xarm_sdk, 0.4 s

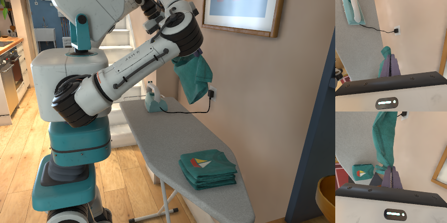R 477 -7 1294, 57 2 -82, 82 2 57, 4. L 472 234 1278, 57 1 -82, 82 3 57, 3. Base. Camera 85 -860 1434, 29 88 -38, 95 -30 2
right.set_servo_cartesian([476.5, -6.8, 1294.4, 145.4, -0.1, 91.4])
right.set_gripper_position(26)
left.set_servo_cartesian([472.2, 234.4, 1278.1, 145.1, 0.3, 91.6])
left.set_gripper_position(19)
base.move(0.0, 0.0, 0.0)

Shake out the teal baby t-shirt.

right.set_servo_cartesian([498.6, -5.6, 1367.8, 145.4, -0.1, 91.5])
right.set_gripper_position(34)
left.set_servo_cartesian([493.7, 234.6, 1351.9, 145.1, 0.2, 91.5])
left.set_gripper_position(7)
